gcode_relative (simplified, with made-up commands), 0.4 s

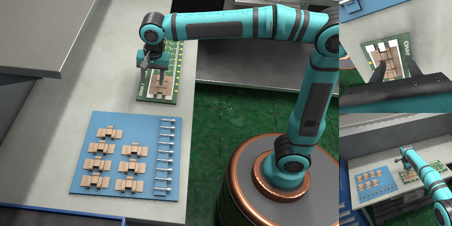R 654 -127 59, 1 0 -100, 99 -14 1, 54. Camera 684 813 896, -7 -68 -73, -100 6 5

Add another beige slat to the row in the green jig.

G91 G1 X55.8 Y79.6 Z0.2 A-0.3 B0.3 C0.5 S54.1
